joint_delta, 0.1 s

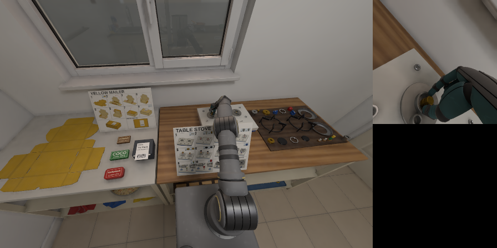R joints 5 67 -22 51 50 34 -45, 693 -119 89, 0 0 -100, 100 5 0, 10, tips 11 23 104, 16 54 105, 5 38 58. Torso joints 583. Base. Head -6 49. Camera 18 151 753, 66 -7 -75, -10 -100 0

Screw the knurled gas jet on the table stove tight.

R500500500500500500500492t491506500i509494500m500500499 B500500500
